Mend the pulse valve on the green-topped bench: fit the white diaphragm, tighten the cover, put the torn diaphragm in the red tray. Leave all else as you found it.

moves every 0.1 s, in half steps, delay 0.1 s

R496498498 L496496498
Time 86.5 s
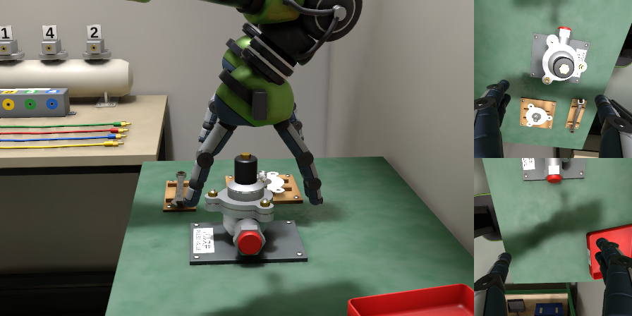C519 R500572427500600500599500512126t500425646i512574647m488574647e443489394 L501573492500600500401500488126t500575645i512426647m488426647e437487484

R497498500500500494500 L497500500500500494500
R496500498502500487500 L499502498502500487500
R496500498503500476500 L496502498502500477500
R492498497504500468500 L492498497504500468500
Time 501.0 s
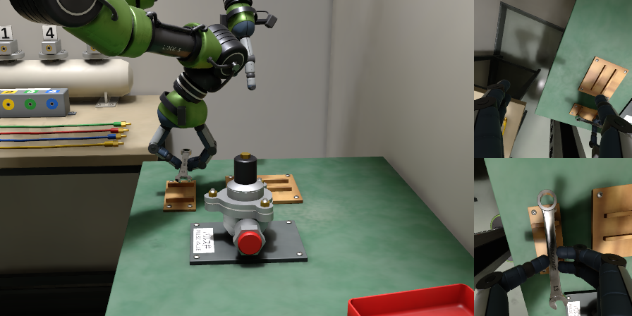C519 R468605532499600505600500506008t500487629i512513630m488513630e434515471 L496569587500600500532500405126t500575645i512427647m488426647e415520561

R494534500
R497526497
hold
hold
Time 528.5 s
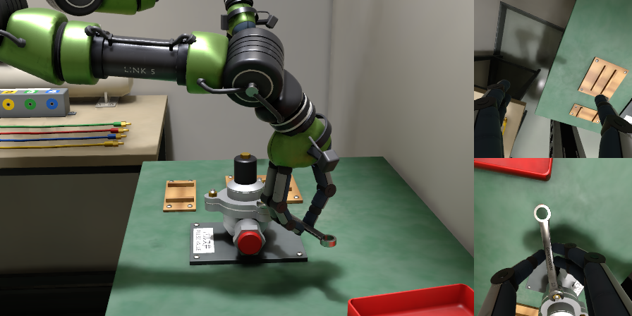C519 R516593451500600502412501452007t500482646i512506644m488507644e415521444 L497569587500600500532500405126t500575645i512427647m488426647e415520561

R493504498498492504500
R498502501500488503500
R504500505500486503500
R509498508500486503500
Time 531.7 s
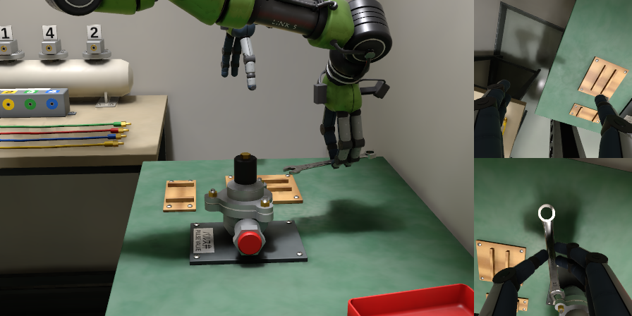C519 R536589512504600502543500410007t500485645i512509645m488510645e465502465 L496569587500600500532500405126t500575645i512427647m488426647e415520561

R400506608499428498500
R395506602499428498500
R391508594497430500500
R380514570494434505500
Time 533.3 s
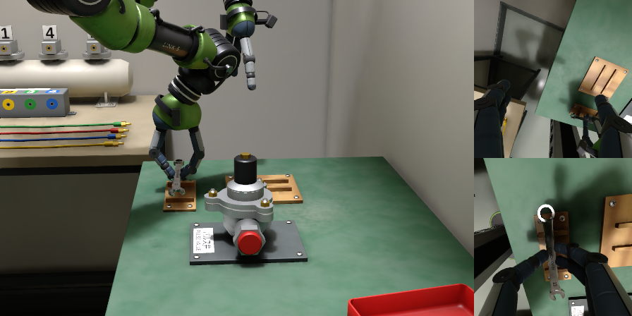C519 R467606536500600499600500505007t500485645i512509645m488509645e437512477 L496569587500600500532500405126t500575645i512427647m488426647e415520561

hold
hold
hold
Rt500524489m500479488
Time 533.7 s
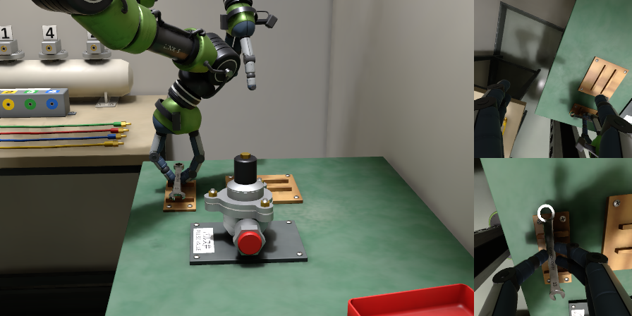C519 R467607536500600499600500505007t500485645i512509645m488509645e437512477 L496569587500600500532500405126t500575645i512427647m488426647e415520561

hold
R502500499
R503504497497500500500
R506508498
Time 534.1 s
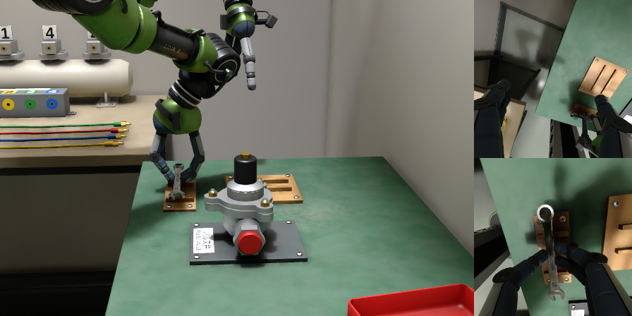C519 R467607536500600499600500505007t500485646i512508644m488509644e437511478 L496569587500600500532500405126t500575645i512427647m488426647e415520561

R504510499497502500500
R502510499
R500510497
R499510498
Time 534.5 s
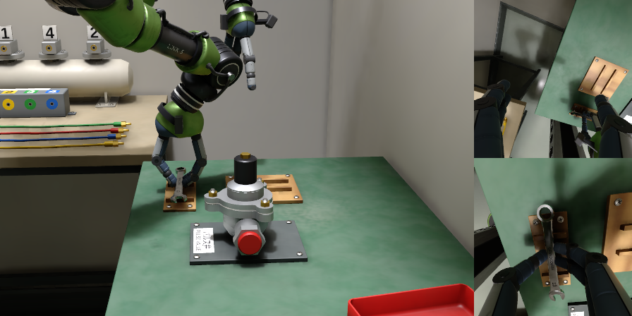C519 R468609536500600497600500504007t500484646i512508644m488509644e439510480 L496569587500600500532500405126t500575645i512427647m488426647e415520561

R499508498
R497506497
R497504497
hold
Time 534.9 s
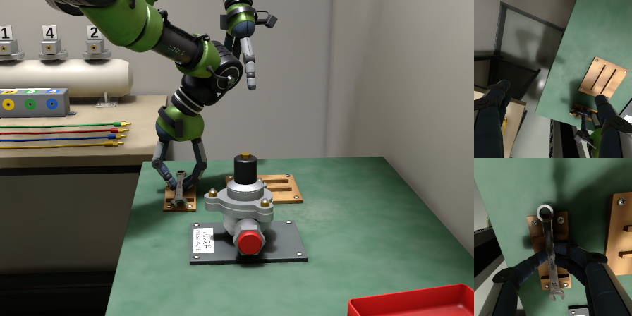C519 R468611536500600497600500504007t500484646i512508644m488509644e440509481 L496569587500600500532500405126t500575645i512427647m488426647e415520561

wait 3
Rt500524489i500482491m500483491
Rt500520492i500485493m500486493
Rt500516494i500487494m500488494
Rt500514495i500489495m500489495
Rt500513496
Rm500490495
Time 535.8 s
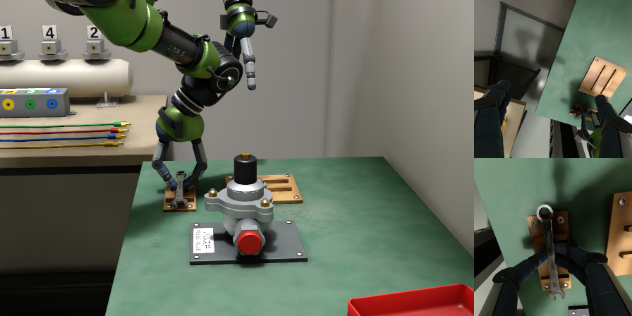C519 R468611536500600497600500504008t500484646i512509644m488509644e440509481 L496569587500600500532500405126t500575645i512427647m488426647e415520561

Rt500512496i500490495m500490496
Rt500511496i500490496m500491496
Ri500492496m500492496
R497502497t500506498i500495498m500495498
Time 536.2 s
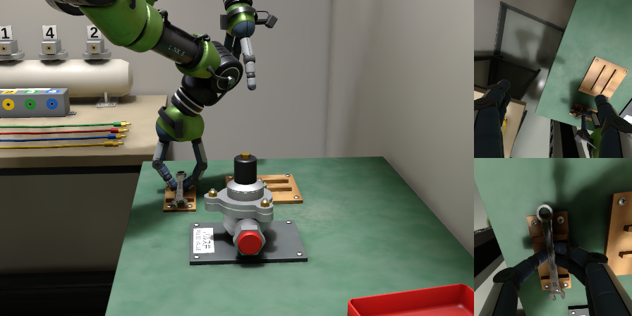C519 R468611536500600497600500504008t500484646i512509645m488509644e440509481 L496569587500600500532500405126t500575645i512427647m488426647e415520561

Rt500501500i500499500m500499500
Rt500499500i500501500m500501500
Rt500497500i500502500m500502500
Rt500495500i500503499m500503499
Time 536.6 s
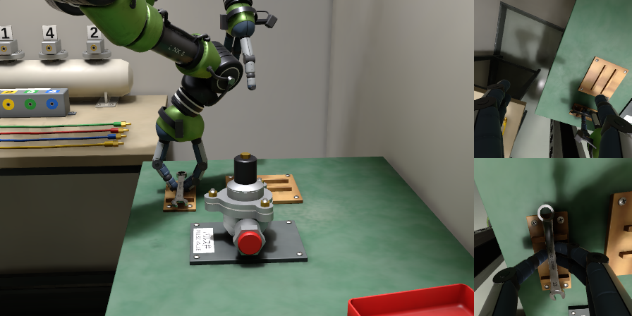C519 R468611536500600497600500504010t500484646i512511645m488511645e440509481 L496569587500600500532500405126t500575645i512427647m488426647e415520561

Rt500493500i500505500m500505500
Ri500507501m500507501
Rt500494500
R499496498
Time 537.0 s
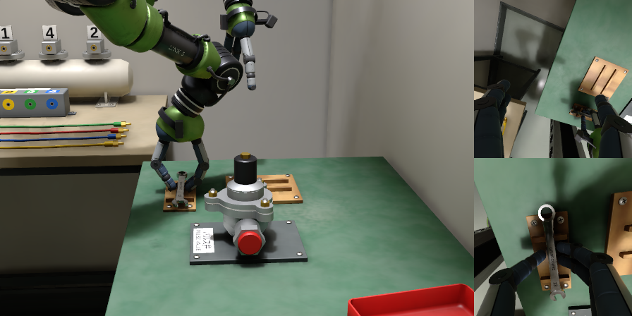C519 R468611536500600497600500504020t500479645i512516645m488517645e440509481 L496569587500600500532500405126t500575645i512427647m488426647e415520561

R499490498i500502501m500502501
R499474498
R499450498t500502500
R503434495t500494500i500509500m500509500
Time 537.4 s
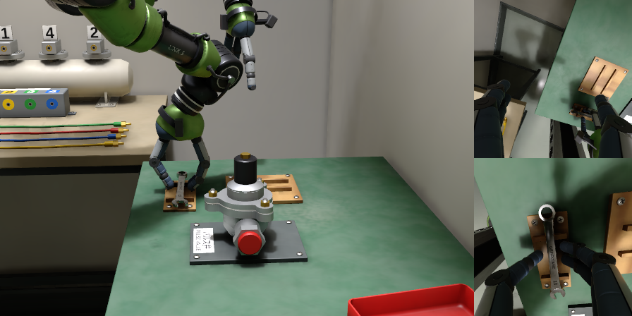C519 R468609536500600497600500504026t500476645i512519646m488520646e438511478 L496569587500600500532500405126t500575645i512427647m488426647e415520561

R519436489500506500500t500486500i500517500m500517500
R541442480502512499500t500485500i500518500m500517500
R566442472506518498500t500489500i500512500
R582434466512522492500
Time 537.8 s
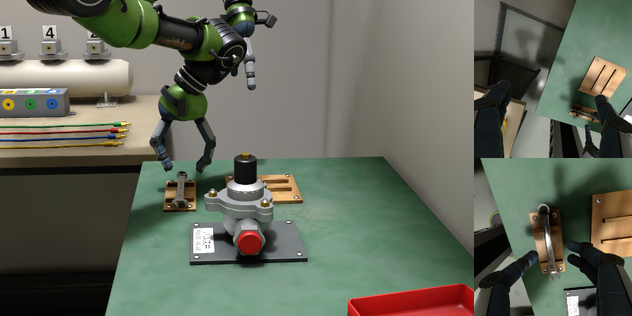C519 R472598534500600498600500500053t500464645i512534647m488534646e437513473 L496569587500600500532500405126t500575645i512427647m488426647e415520561

R588430461519526486500
R584432459518526487500
R572442467501522502500
R557456477488516513500
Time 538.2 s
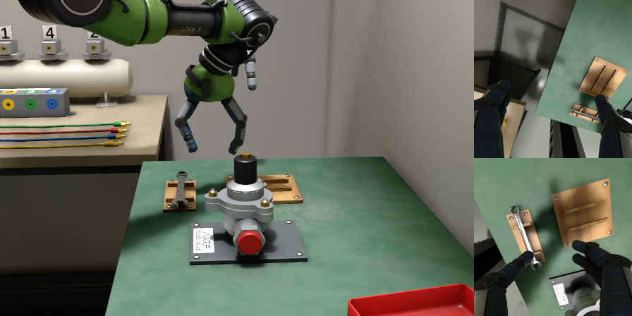C519 R487587529506600507599495486059t500461645i512537647m488537646e438515467 L496569587500600500532500405126t500575645i512427647m488426647e415520561

R535474488
R515488495491504508500
hold
hold
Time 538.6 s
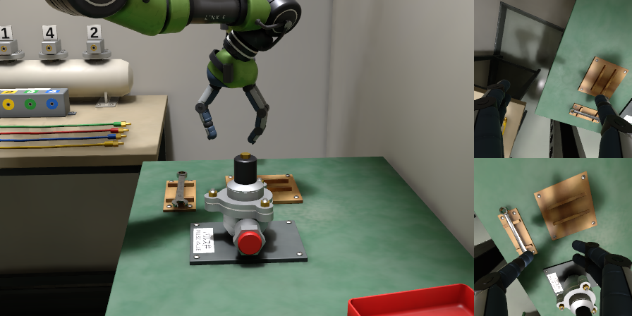C519 R493583527500600500598501480059t500461645i512537647m488538646e444512470 L497569587500600500532500405126t500575645i512427647m488426647e415520561

hold
hold
hold
hold
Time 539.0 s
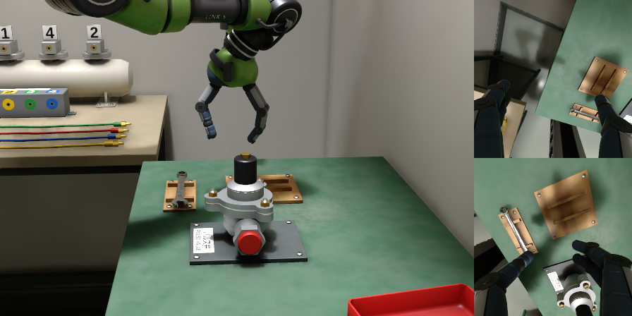C519 R493582527499600500598500480059t500461645i512537647m488538646e444512470 L496568587500600500532500405126t500575645i512427647m488426647e415520561

hold
hold
hold
hold
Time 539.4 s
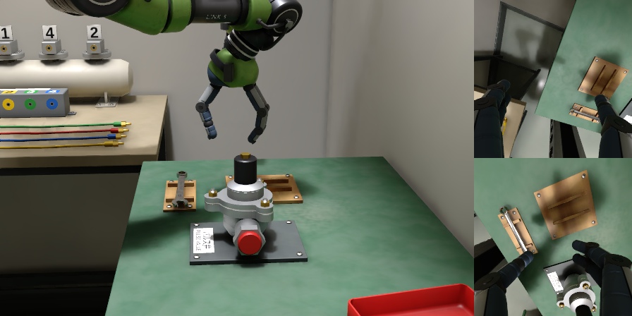C519 R493583527499600500598500480059t500461645i512537647m488538646e444512470 L496569587500600500532500405126t500575645i512427647m488426647e415520561

hold
hold
hold
hold
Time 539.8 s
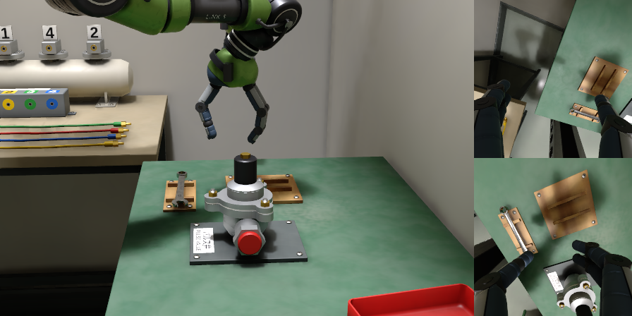C519 R493583527499600500598500480059t500461645i512537647m488538646e444512470 L496569587500600500532500405126t500575645i512427647m488426647e415520561

hold
hold
hold
hold
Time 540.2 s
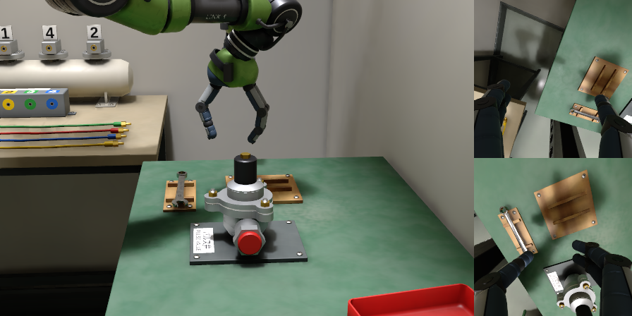C519 R493583527499600500598501480059t500461645i512537647m488538646e444512470 L496569587500600500532500405126t500575645i512427647m488426647e415520561

done
